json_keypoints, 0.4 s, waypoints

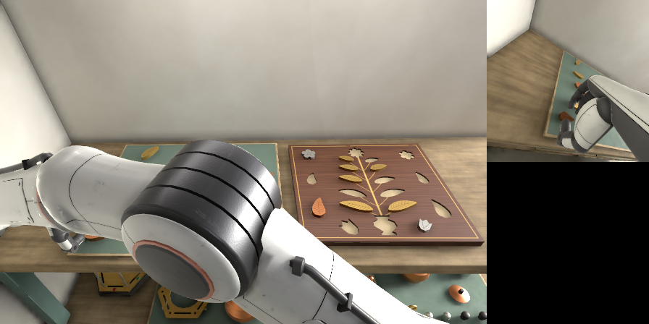R 308 682 28, 0 0 -100, 100 -7 0, 17, tips 24 40 154, 24 94 157, 9 62 105, -14 57 94, -30 56 84. Base. Camera -35 213 605, 74 19 -65, 22 -97 -4
{"arm": {"points": [307.7, 681.5, 148.3, 289.3, 683.1, 28.3, 326.2, 680.6, 28.3], "thumb": [24.3, 39.7, 154.3], "index": [24.0, 94.2, 156.9], "middle": [9.2, 61.7, 104.8], "ring": [-14.1, 57.0, 93.8], "little": [-30.2, 55.5, 84.3]}, "base": [0.0, 0.0, 0.000]}

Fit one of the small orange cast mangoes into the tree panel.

{"arm": {"points": [308.9, 681.2, 142.3, 292.9, 683.2, 22.4, 324.7, 681.1, 22.3], "thumb": [24.3, 44.7, 154.3], "index": [25.0, 88.2, 155.9], "middle": [9.2, 61.5, 104.6], "ring": [-14.1, 57.0, 93.7], "little": [-30.4, 55.6, 83.6]}, "base": [-0.1, 0.1, 0.000]}
